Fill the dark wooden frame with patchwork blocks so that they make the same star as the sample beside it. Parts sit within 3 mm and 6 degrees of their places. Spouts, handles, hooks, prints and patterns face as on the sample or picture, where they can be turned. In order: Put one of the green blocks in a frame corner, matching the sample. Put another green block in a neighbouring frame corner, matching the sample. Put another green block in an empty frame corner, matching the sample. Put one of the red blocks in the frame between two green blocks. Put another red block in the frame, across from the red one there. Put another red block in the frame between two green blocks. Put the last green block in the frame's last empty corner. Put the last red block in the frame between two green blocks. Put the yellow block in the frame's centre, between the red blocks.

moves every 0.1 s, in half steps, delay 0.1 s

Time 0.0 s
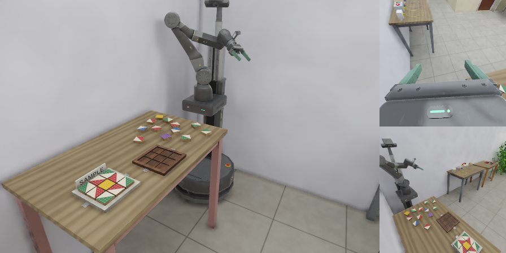C526 R589573644556556439433486427110e470516690

hold
B500503500
B500510499
B501521499
B501532499
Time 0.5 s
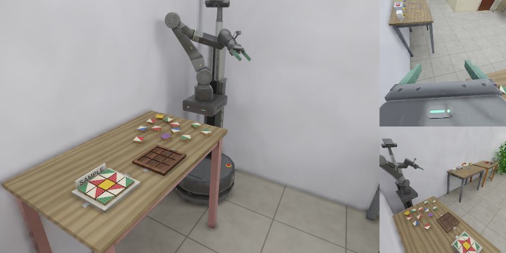C526 R591573643556556438433486427110e471517689

B502542498
B502549497
B502556497
B502561497
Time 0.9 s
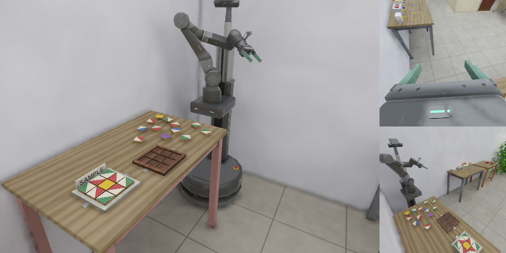C526 R607573632555556438433486427110e486516680

B502565497
B503566497
B503567496
B503566496
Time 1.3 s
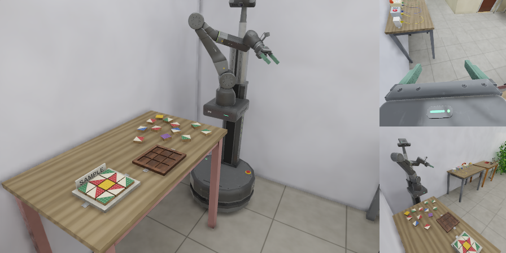C526 R631573617555556438432486428110e510517666

B502563497
B502558497
B502552497
B502544498
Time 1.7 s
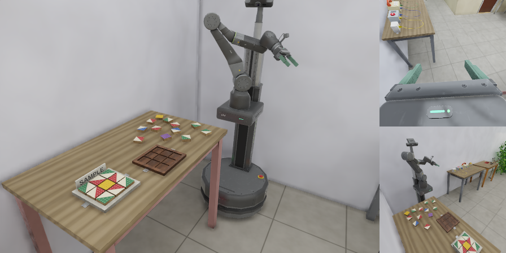C526 R654573602554556437431486429110e533516653

B501536498
B501526499
B500516499
B500507499
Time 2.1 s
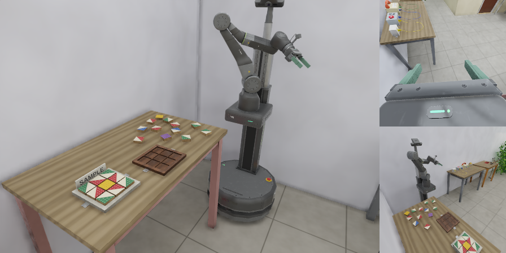C526 R666573594553556437431486429110e547516644

B503509492
B508519481
B512534469
B516545459
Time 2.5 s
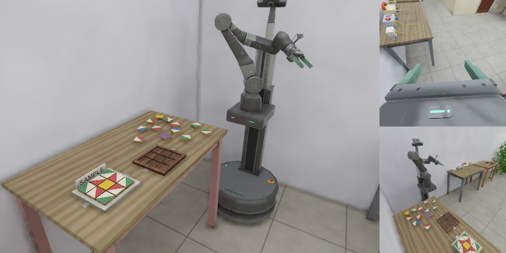C526 R667573588551556435428486432110e550517642

R506502494 B519553451
B521556447
B522556447
B521553450
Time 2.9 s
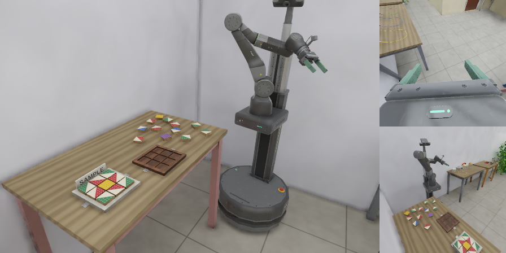C526 R672573556539556427418486445110e567516629

B517546456
B513536465
B509524477
B504511489
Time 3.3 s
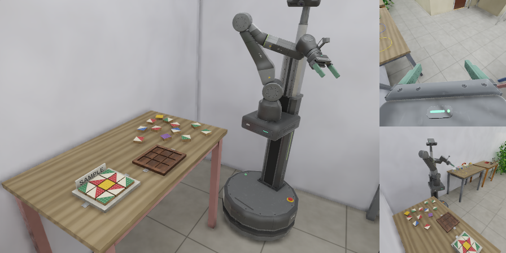C526 R672573536531556423412486454110e575517620

hold
hold
hold
hold
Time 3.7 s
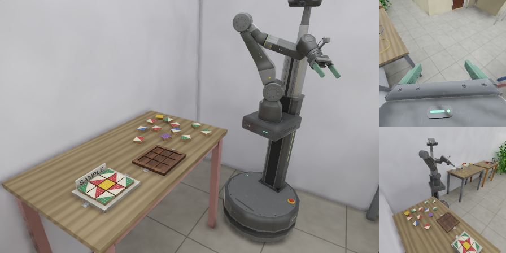C526 R672573536531556423412486454110e576517620

hold
R500506500e500506500
R500518500e500518500
R500532500e500532500
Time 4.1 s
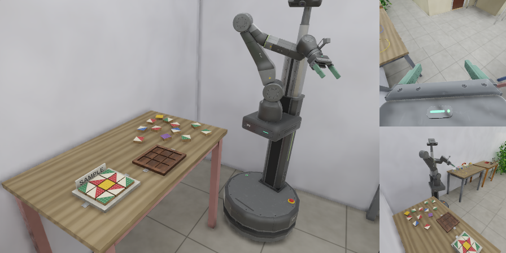C526 R672574536531556423412486454110e576517620

R499546497e504538502
R499552497e505540503
R500548500e502542501
R500542500e498542499
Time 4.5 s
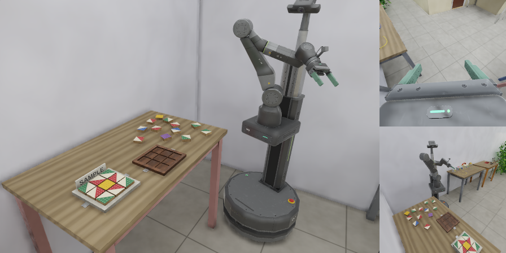C526 R672584536531556423412486455110e577524620

R500540500e500542500
R500538500e500542500
R500538500e498542499
R498540499e500542500
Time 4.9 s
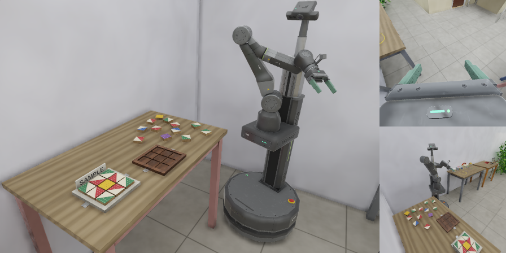C526 R672594536531556423412486454110e576536620

R499540497e500540500
R501532498e496542500
R500516500e494532499
hold
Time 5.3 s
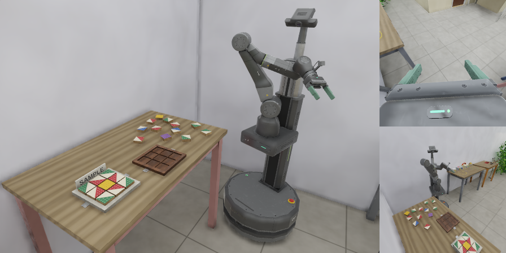C526 R672601536531556423412486454110e576543620

hold
hold
hold
R498502499500502500460
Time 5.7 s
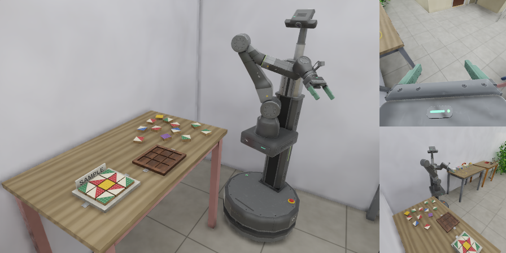C526 R672601536531556423412486454110e576544620

R487504500500506500460
R474504502500512500460
R454506505501522498460
R440510506503530499500
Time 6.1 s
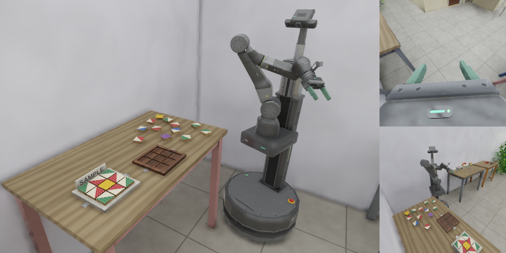C526 R668601536526556421409486461074e574545620

R430512507503534499500
R427512508501536498500
R426510510501538498500
R426512510501538498500
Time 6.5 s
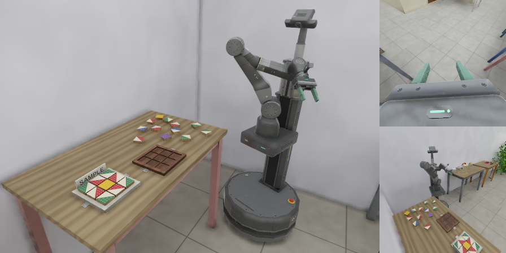C526 R652604538506557418402488485067e567549616

R426512510503538499500
R426512510503538499500
R426512510500538500500
R425512512500538500500
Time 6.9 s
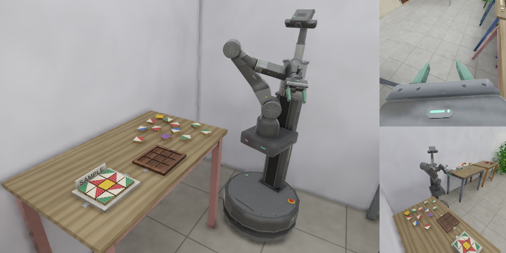C526 R636606540484558420401490512067e563552614

R427512513501538498500
R429510514501538498500
R429510514500538500500
R429512514500538500500
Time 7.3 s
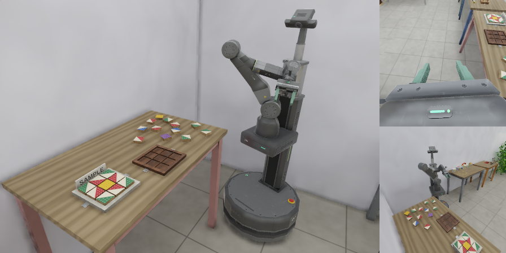C526 R620609542463558428409491539067e562553622

R429512514500538500500
R429510514499536497500
R431510514499536497500
R431510514498536499500
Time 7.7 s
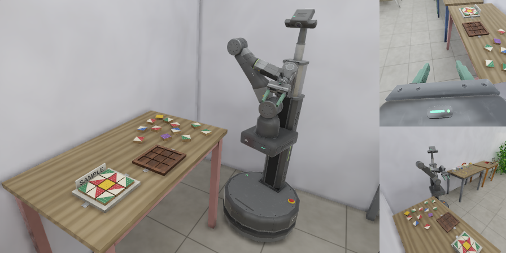C526 R602612546443559443425492566067e580551646

R432510513498536499500
R432512513498538499500
R432510513500538500500
R431510514500536500500
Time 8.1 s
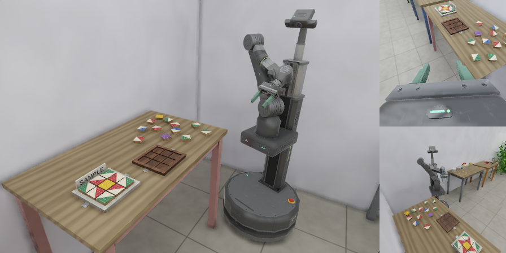C526 R589614549431559458444494583067e602547654

R432510515498536499500
R432512515498536499500
R433512514498536499500
R433510514498536499500
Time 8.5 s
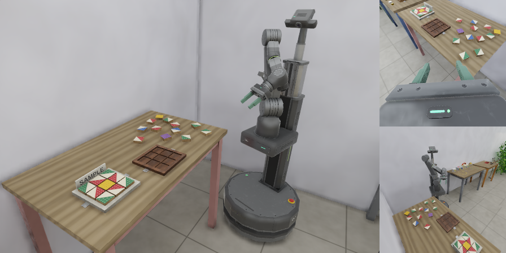C526 R574616552423560478469495595067e627539646

R433510514497536501500
R432510515499538502500
R434512516500538500500
R435512515498536499500
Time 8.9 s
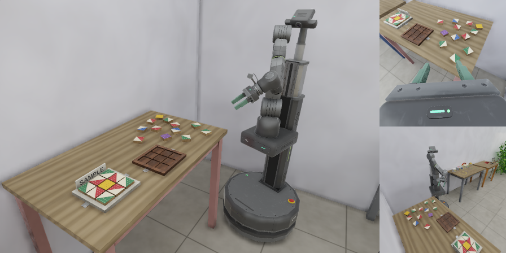C526 R559619556420560500496496600067e635532627

R437516516497536501500
R439520517497536501500
R441526516500536500500
R445530518500538500500
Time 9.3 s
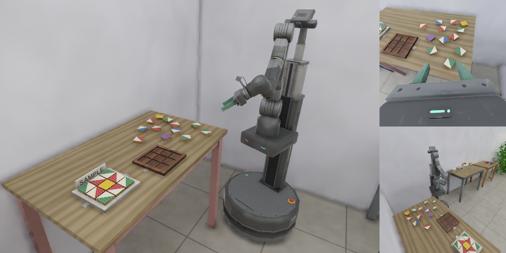C526 R544624560424561523527497596067e629529602

R448536520497538501500
R452542522497536501500
R461548522499536502500
R468552521499536502500
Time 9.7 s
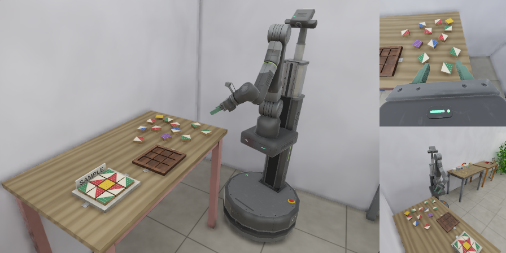C526 R534631564432561540550499587067e619530588

R475552521497534501500
R481550519497532501500
R489540517500526500500
R494528511500516500500
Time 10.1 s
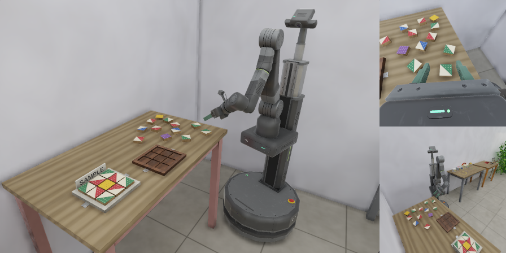C526 R529643568444562555570500571067e605535574

R499514506500508500500
hold
hold
hold
hold
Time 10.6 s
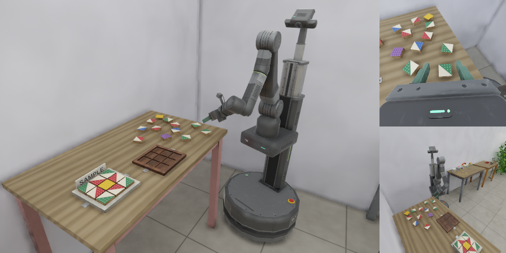C526 R528645569447562558574500567067e601537570

hold
R501498503
hold
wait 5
R497534510
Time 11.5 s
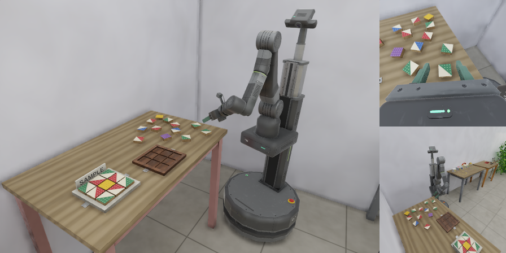C526 R528645569447562558574500567067e601537570

R489568519499500502500
R486582522
R488578521
R494556515
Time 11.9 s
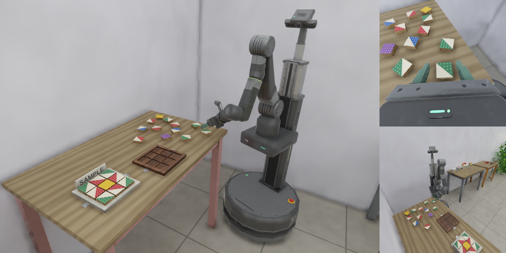C526 R526659573447561558574500567067e592542564

R499532506498500499460
R501512503500500500460
R502504501500500500460
hold
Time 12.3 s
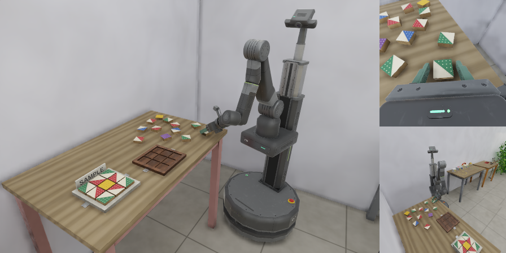C526 R525666574447562558574500567062e584546560

R500500500500500500460
R500500500500500500490
R502500501500498500490
R502500501500498500490
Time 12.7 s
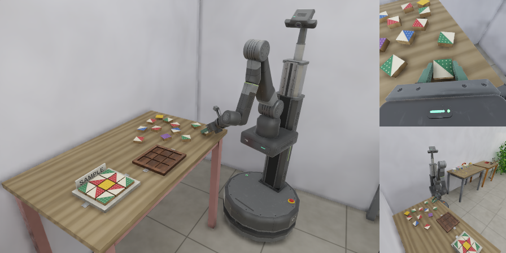C526 R525666574447562558574500568049e584546560

hold
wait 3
R500482500
R496462498
R481448485499498502500
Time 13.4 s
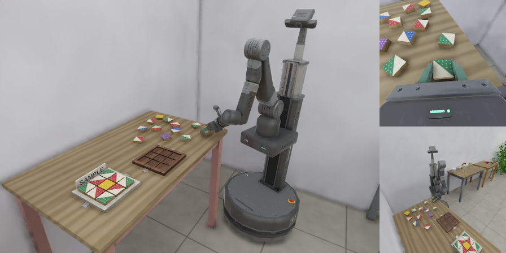C526 R525664574447562558573500568049e585546561

R460446469499494502500
R441458454500492500500
R430474444500492500500
R424486438502490501500
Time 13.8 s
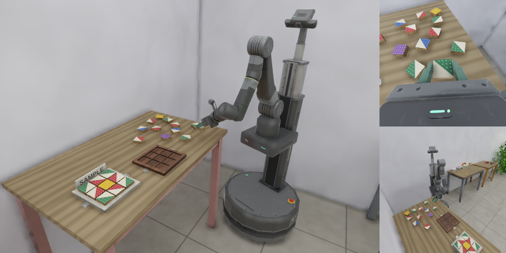C526 R515654566444562555570500571049e589542564

R423492437501490503500
R423496437499490502500
R423498437499488502500
R423498437500488500500
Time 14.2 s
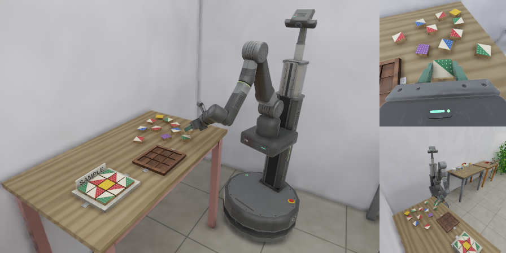C526 R496653550440561551564500577049e581550557

R423498437500490500500
R424500438499490502500
R424500438499490502500
R424500438499490502500
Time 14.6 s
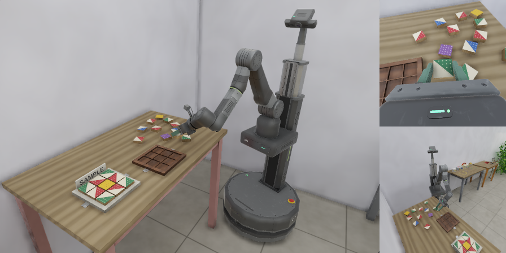C526 R481653537437561547559500580049e575556552

R424502438500488500500
R427506442500490500500
R436512447499490502500
R453518461499492502500
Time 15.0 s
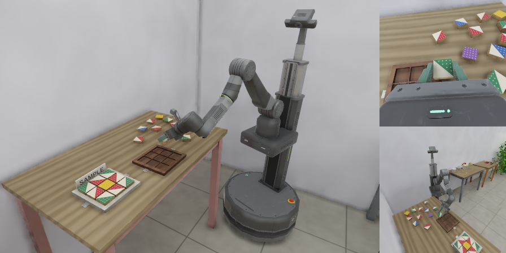C526 R465654524434562542554500584049e566567545

R471520477
R487516491
R498512499500498500500
R502506501
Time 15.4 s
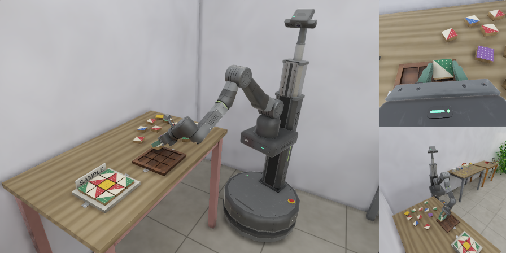C526 R459658519432561540551500586049e562574541

hold
hold
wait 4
R504508502
R504518502498500499500
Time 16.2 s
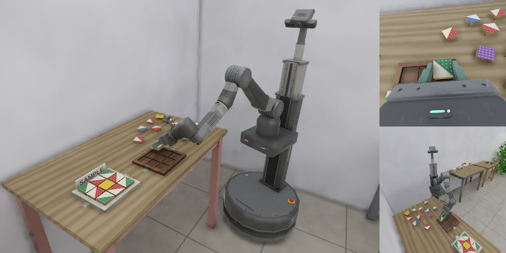C526 R459659519432561540551500586049e562575541

R504518502
R502514501
R502510501
R502508501
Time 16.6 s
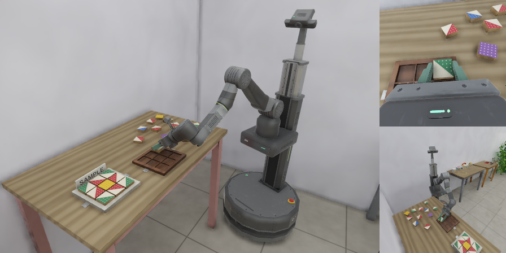C526 R460663519432562540551500586049e561576541

R502504501
hold
hold
R502500501500500500518
hold
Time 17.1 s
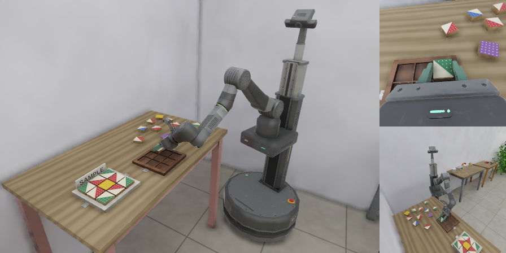C526 R460664519432562540551500586049e560577540

hold
hold
hold
hold
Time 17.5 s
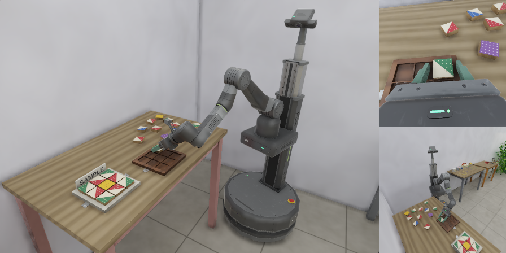C526 R460664519432562540551500586067e560577540

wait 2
R501480503
R505462507499502502500
R521452528499506502500
R540456552500512500500
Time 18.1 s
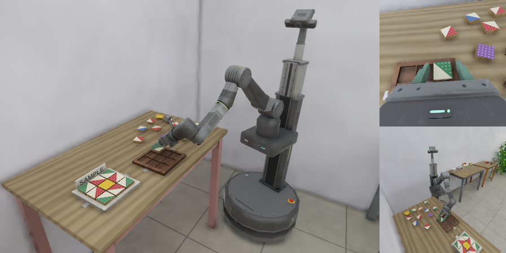C526 R460659520432562540551501586067e561575541

R552466572500516500500
R561480581500518500500
R563490585500518500500
R565494586501518498500
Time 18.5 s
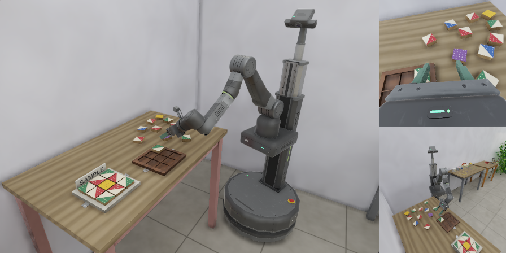C526 R473653539438562549562501578067e569561550

R565498586501518498500
R565498586500518500500
R566500584500520500500
R566500584500520500500
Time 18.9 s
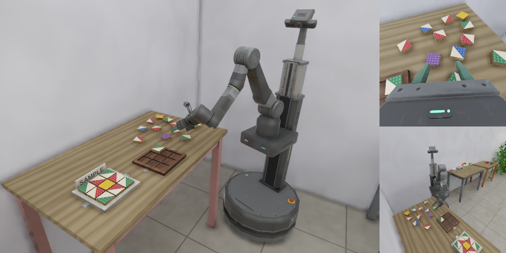C526 R487653557445562557572501569067e574553558

R563500585500518500500
R563498585501518498500
R566500584501518498500
R564502583500518500500
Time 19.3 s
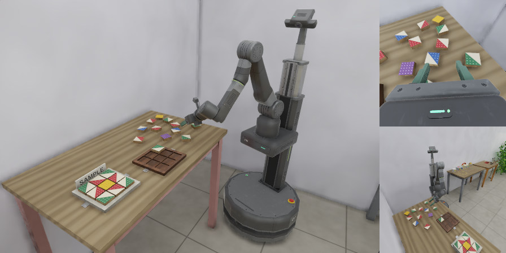C526 R499653574453562563580500560067e578548564

R561504581500518500500
R553508574500516500500
R540514556501512498500
R525516538501510498500
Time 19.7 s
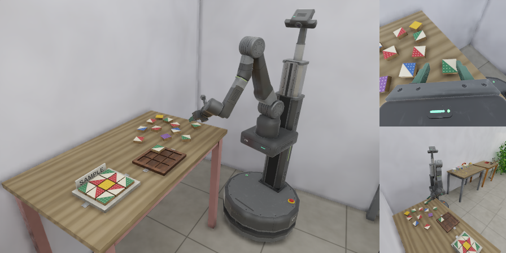C526 R511655590460562568587501550067e581544571

R512510520
hold
hold
hold
R495526509
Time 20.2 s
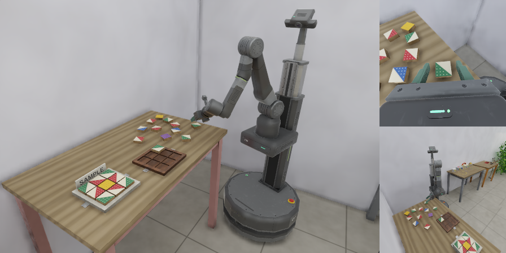C526 R513656594463562569588500547067e580544572

R492550519
R493546517
R498526508499500502460
R502512501499500502460
